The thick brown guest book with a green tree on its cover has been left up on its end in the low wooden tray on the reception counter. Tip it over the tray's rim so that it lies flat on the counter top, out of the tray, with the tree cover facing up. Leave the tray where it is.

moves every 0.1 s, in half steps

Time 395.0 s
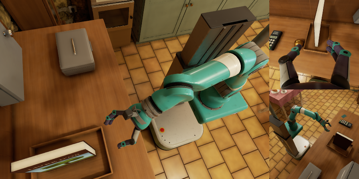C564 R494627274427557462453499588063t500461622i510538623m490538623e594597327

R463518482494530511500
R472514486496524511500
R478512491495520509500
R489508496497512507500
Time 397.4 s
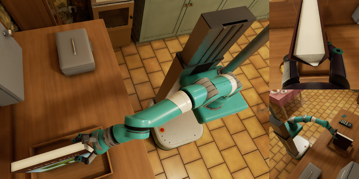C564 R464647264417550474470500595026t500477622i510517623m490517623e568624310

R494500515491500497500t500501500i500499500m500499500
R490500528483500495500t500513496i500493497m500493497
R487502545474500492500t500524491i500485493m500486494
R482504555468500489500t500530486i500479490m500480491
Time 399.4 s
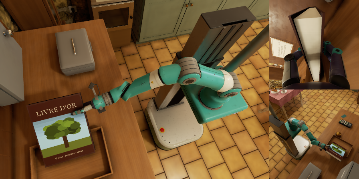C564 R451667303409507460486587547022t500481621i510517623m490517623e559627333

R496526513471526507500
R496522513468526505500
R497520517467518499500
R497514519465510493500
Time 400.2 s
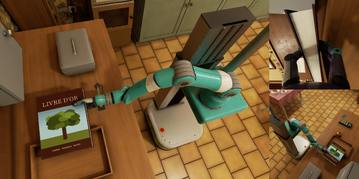C564 R450674314404501473499600505022t500481622i510516623m490518623e556632334

R509500567479498495500
R513500569486498498500
R512502567494500499500
R512504567500500498500
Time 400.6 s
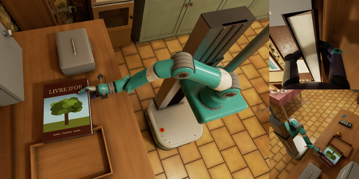C564 R452675328404502472503600498022t500480622i510516623m490517623e556631342

R512510565505500495500
R512514561507500491500
R512516551507500483500
R511518543506500477500
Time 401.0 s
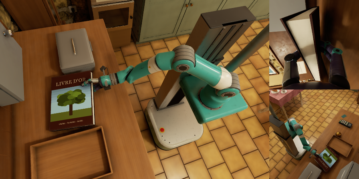C564 R455679340405513472513599504022t500480622i510516623m490517623e558629349

R509518533508500472500
R507516521508500472500
R506508511507500481500t500524488i500474487m500475488
hold
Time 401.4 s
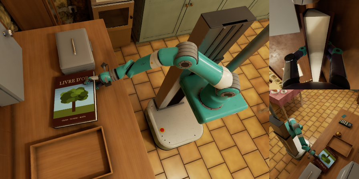C564 R456683343408529473528596508021t500483620i510519624m490519624e559626351

Rt500522490i500472486
hold
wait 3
R504496499
hold
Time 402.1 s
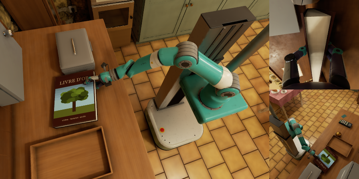C564 R456683343408529473528596507021t500483620i510519624m490519624e560626351

hold
hold
R500500500504500487500t500511496i500484494m500486495
R498504498508500476500t500499500i500499500m500499500
R495504497512498472500t500498500i500501500m500501500
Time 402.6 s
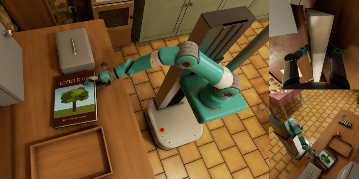C564 R456683343411537473535593509023t500483620i510521625m490520625e560625351

R498504498510500472500t500497500i500502499m500502499
R500502500508500474500t500496500i500501499m500501499
R500500500508500474500t500491501i500506498m500506498
R502502502508500476500t500482502i500514498m500514498
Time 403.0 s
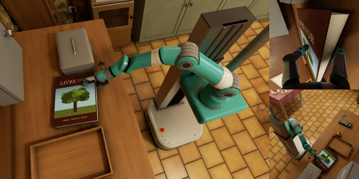C564 R455685343419553475551585515034t500478620i510526624m490526624e560625349

R504502501507502479500t500475502i500524497m500524497
R508500501505500479500t500472501i500531496m500532496
R512500502507500479500t500474500i500537493m500538493
R515508504507500481500t500483500i500536491m500537491
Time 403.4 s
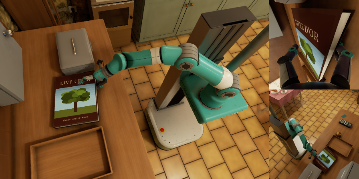C564 R456683343427565478562576518085t500448623i510547623m490547623e559626349

R515514504505500483500i500533490m500534489
R519522505503500483500t500494500i500531488m500533487
R523522506502500486500t500497500
R529526504502500488500m500528485
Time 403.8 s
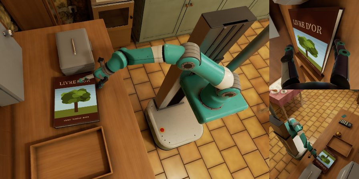C564 R459681344433571481568570520106t500436623i510559625m490558625e560624348

R531526503500500490500m500526485
R536524500m500525484
R538522498i500518489m500521486
R541506492i500515490m500518487
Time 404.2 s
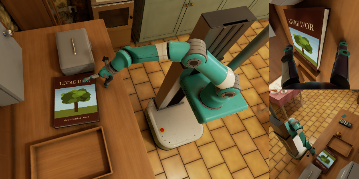C564 R466681345436575482571567521106t500437623i510568622m490568622e564618348

R544484485497500505500i500513491m500516488
R539452476m500511491
R538420472497500507500i500495503m500492504
R534408470497500507500i500489506m500485508
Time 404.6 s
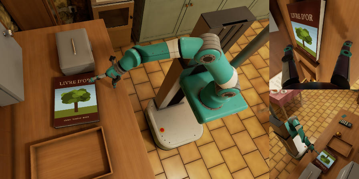C564 R475672341434573481570569520106t500437623i510576616m490578615e574608346

R526410472i500490506m500485508
R515428479i500494502m500492503
R508448487m500498500
R503472491i500501499m500502498
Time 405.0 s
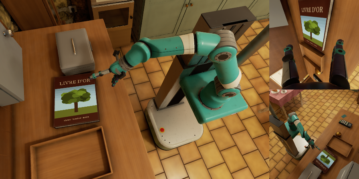C564 R478657337432571481568570519106t500437623i510563624m490560626e581603344

Rm500503498
Rm500504497
Rm500504497
Ri500504497m500504497
Rm500504497
R498502500m500504497
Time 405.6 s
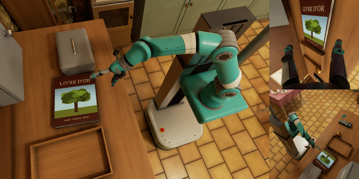C564 R478656336432571481568570520106t500437623i510561625m490559626e581602344

Rm500504497
R498502500m500504497
Rm500504497
Rm500504497
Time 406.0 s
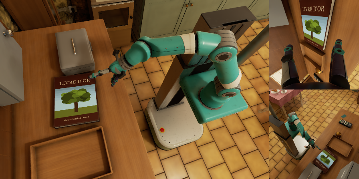C564 R478656336432571481568570520106t500437623i510561625m490559626e581603344

Rm500504497
Rm500504497
Rm500504497
Rm500504497
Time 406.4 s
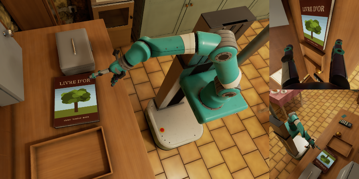C564 R478656336432571481568570520106t500437623i510561625m490558626e581603344

Rm500504497
Rm500504497
Rm500504497
Rm500504497
Rm500504497
Rm500505497
Rm500505497
Rm500505497
Rm500504497
Rm500504497
Rm500504497
Rm500504497
Rm500504497
Rm500505497
Rm500505497
Rm500505497
Rm500504497
Rm500504497
Rm500504497
Rm500504497
Rm500504497
Rm500505497
Rm500505497
Rm500505497
Rm500504497
Rm500504497
Rm500504497
Rm500504497
Rm500504497
Rm500505497
Rm500505497
Rm500505497
Rm500504497
Ri500504497m500504497
Ri500504497m500504497
Ri500504497m500504497
Rm500504497
Rm500505497
Rm500505497
Rm500505497
Rm500504497
Rm500504497
Rm500504497
Rm500504497
Rm500505497
Rm500505497
Rm500505497
Rm500504497
Rm500504497
Rm500504497
Rm500504497
Rm500504497
Rm500504497
Rm500505497
Rm500505497
Rm500505497
Rm500504497
Rm500504497
Rm500504497
Rm500504497
Rm500505497
Rm500505497
Rm500505497
Rm500504497
Rm500504497
Rm500504497
Rm500504497
Rm500504497
Rm500505497
Rm500505497
Rm500505497
Rm500504497
Rm500504497
Rm500504497
Rm500504497
Rm500504497
Rm500505497
Rm500505497
Rm500505497
Rm500504497
Ri500504497m500504497
Rm500504497
Rm500504497
Rm500504497
Rm500505497
Rm500505497
Rm500505497
Rm500504497
Rm500504497
Rm500504497
Rm500504497
Rm500504497
Rm500505497
Rm500505497
Rm500505497
Rm500504497
Rm500504497
Rm500504497
Rm500504497
Rm500504497
Rm500505497
Rm500505497
Rm500505497
Rm500504497
Rm500504497
Rm500504497
Rm500504497
Rm500505497
Rm500505497
Rm500505497
Rm500504497
Rm500504497
Rm500504497
Rm500504497
Rm500504497
Rm500504497
Rm500505497
Rm500505497
Rm500505497
Rm500504497
Rm500504497
Rm500504497
Rm500504497
Rm500505497
Rm500505497
Rm500505497
Rm500504497
Ri500504497m500504497
Rm500504497
Rm500504497
Rm500504497
Rm500505497
Rm500505497
Rm500505497
Rm500504497
Rm500504497
Rm500504497
Rm500504497
Rm500504497
Rm500505497
Rm500505497
Rm500505497
Rm500504497
Rm500504497
Rm500504497
Rm500504497
Rm500504497
done
